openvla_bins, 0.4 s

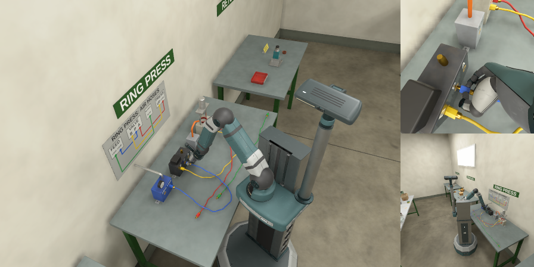R -78 197 1859, -61 69 39, 40 -16 90, 3, tips 17 33 107, 19 57 109, 7 46 63. Base. Camera 1473, -7 -72 -70

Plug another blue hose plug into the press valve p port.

126 128 128 123 134 130 0 128 128 128 128 128 128 128 128 128 128 128 128
